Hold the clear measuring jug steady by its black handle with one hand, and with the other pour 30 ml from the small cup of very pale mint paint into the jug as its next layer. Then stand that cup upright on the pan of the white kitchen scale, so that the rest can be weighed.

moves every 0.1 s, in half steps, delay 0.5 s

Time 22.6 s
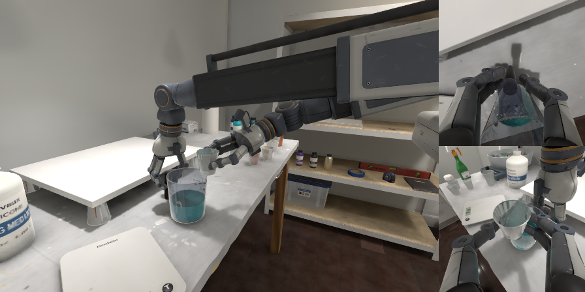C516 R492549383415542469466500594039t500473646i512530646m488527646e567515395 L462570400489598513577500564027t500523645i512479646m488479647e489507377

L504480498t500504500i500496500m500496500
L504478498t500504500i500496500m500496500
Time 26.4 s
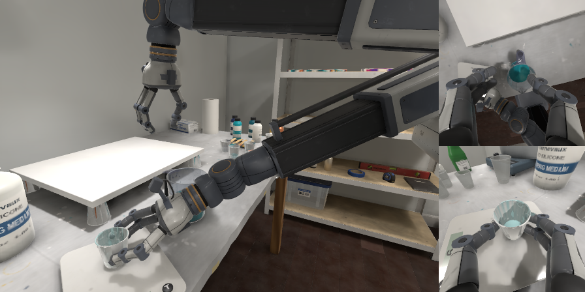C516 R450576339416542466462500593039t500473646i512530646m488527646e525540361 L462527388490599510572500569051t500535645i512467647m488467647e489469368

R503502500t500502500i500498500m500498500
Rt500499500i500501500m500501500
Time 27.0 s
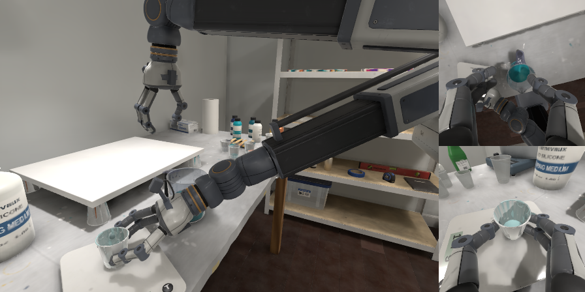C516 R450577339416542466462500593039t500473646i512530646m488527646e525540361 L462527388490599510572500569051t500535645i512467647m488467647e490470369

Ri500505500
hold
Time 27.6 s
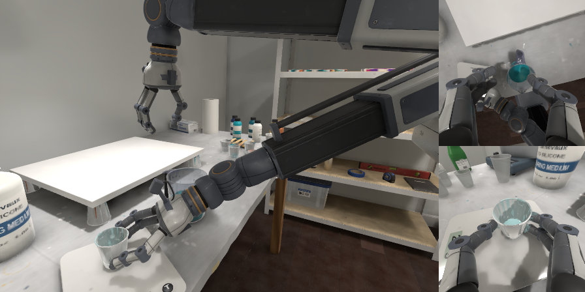C516 R450577339416542466462500593056t500463646i512537647m488535646e525541361 L462527388490599510572500569051t500535645i512467647m488467647e490470369

R531464512
R534450514
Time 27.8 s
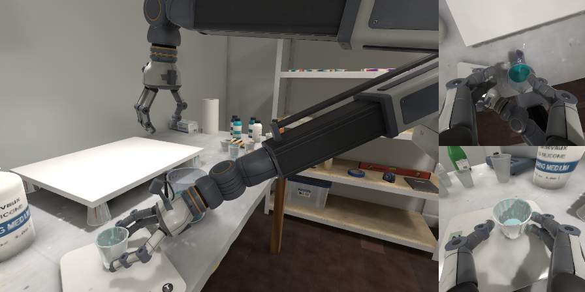C516 R450577339416542466462500593060t500461646i512538647m488537646e525541361 L462527388490599510572500569051t500535645i512467647m488467647e490470369

R536436513
R533426513
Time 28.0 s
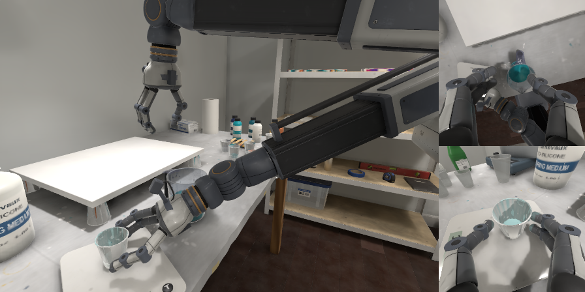C516 R451577339416542466462500592065t500458646i512540647m488540647e525540362 L462527388490599510572500569051t500535645i512467647m488467647e490470369

R525418510
R521418509
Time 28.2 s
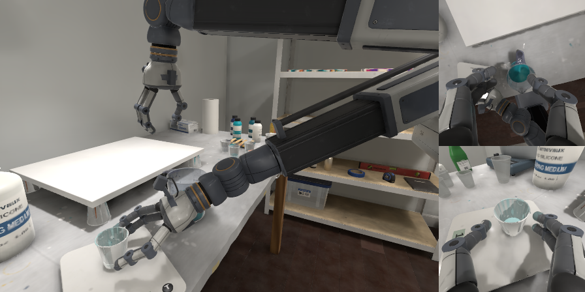C516 R454574340416542466462500593072t500455646i512544647m488544647e528538363 L462527388490599510572500569051t500535645i512467647m488467647e490470369

R515426504
R510436503
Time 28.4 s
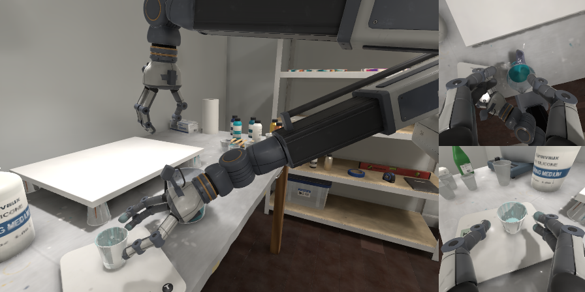C516 R457568342416542466462500593073t500454646i512544647m488545646e532532364 L462527388490599510572500569051t500535645i512467647m488467647e490470369

R506452502500498500500
R504466501
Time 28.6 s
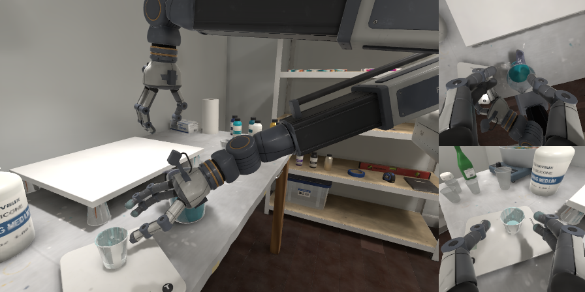C516 R460560343416542466462500593073t500454646i512544647m488545646e535526365 L462527388490599510572500569051t500535645i512467647m488467647e490470369

R503482500
R503492500
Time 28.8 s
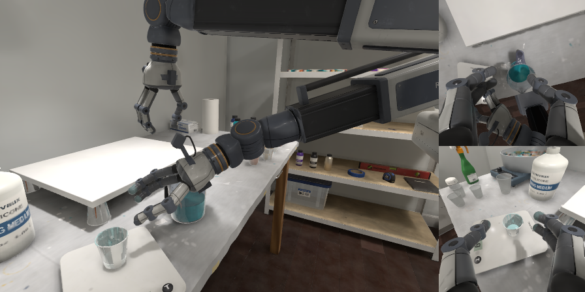C516 R461552344416542466462500593073t500454646i512544647m488545646e537519366 L462527388490599510572500569051t500535645i512467647m488467647e490470369

hold
hold
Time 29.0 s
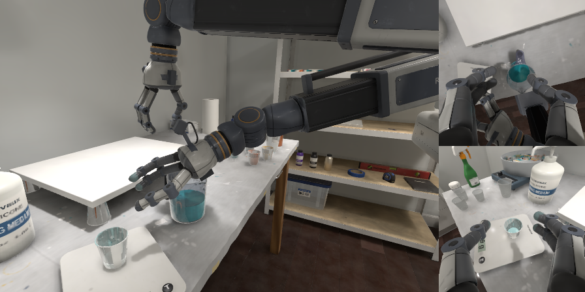C516 R462547344416542465462500592073t500454646i512544647m488545646e538515366 L462527388490599510572500569051t500535645i512467647m488467647e490470369

hold
hold
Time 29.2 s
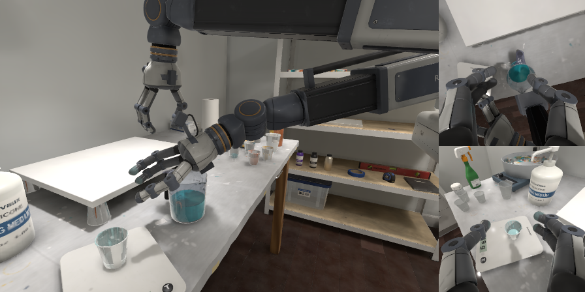C516 R462545344416542465461500592073t500454646i512544647m488545646e538513366 L462527388490599510572500569051t500535645i512467647m488467647e490470369

hold
hold
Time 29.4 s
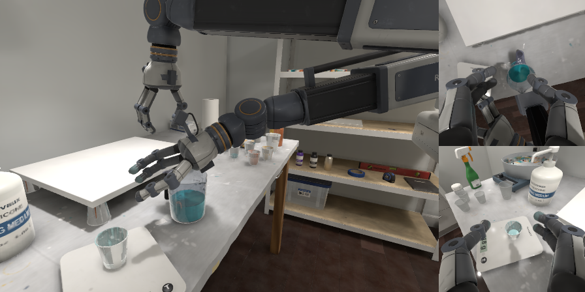C516 R462545344416542465461500592073t500454646i512544647m488545646e538513366 L462527388490599510572500569051t500535645i512467647m488467647e490470369

hold
hold
